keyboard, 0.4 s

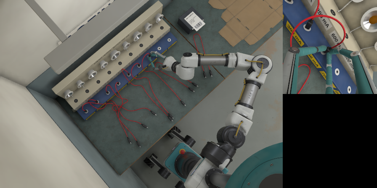R 50 1452 507, -65 56 51, 41 -31 86, 6, tips 0 -16 197, -2 3 198, -7 1 201. Base. Camera 1525, 0 98 18, 100 0 0

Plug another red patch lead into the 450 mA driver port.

> f4 z75 thumb 0 9 -7 index -10 -6 -14 middle 10 -7 -14
